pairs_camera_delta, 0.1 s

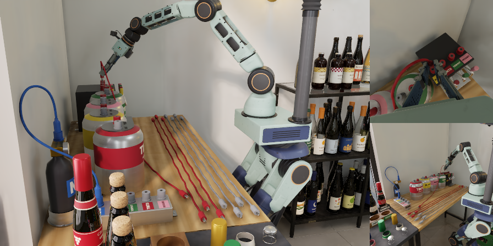R -388 -250 1699, -65 69 32, 16 -29 94, 16. Base. Camera 551, 0 -96 -29

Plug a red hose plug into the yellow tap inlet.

position x=+0 y=+0 z=+0 rotation rx=+0.0 ry=+0.0 rz=-0.1 grip=-16 | base forward=+0 left=+0 turn_left=+0.0
